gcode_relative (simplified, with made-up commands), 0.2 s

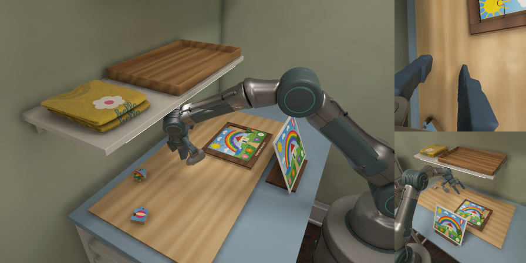R 680 231 46, 26 -35 -90, -94 10 -31, 57. Base. Camera 45 783 694, 60 -59 -54, -71 -70 -1

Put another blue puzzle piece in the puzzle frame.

G91 G1 X12.4 Y41.4 Z-1.3 A-3.8 B6.3 C15.5 S57.2
